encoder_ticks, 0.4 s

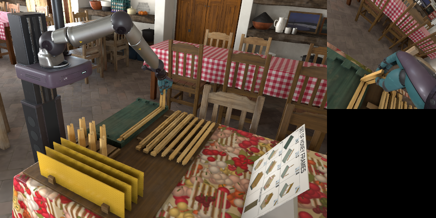R joints -23 71 36 80 -6 11 -55, 405 494 903, 0 2 -100, -1 100 2, 9, tips 15 35 124, 24 59 125, 6 59 125, -10 43 56, -22 41 51. Torso joints 824. Base. Camera 1083 -804 1526, -41 79 -45, 88 48 5
1784,2855,2458,2963,1979,2177,1422,9,15,35,124,24,59,125,6,59,125,-10,43,56,-22,41,51,824,0,0,2048

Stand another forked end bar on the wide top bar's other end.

1786,2772,2449,3004,2020,2196,1441,23,15,28,124,24,66,125,6,66,125,-10,41,61,-21,39,56,823,0,0,2048
